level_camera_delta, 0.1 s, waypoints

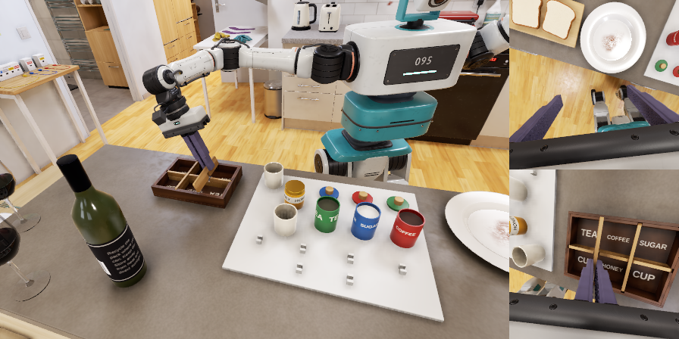R -157 463 641, 33 94 -10, -90 34 27, 5. L 625 241 542, 0 100 0, -99 0 -14, 128. Base. Camera 1445, -3 60 80, 100 5 0

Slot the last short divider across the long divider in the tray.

R498501500500498500495 L499501500 B500500500
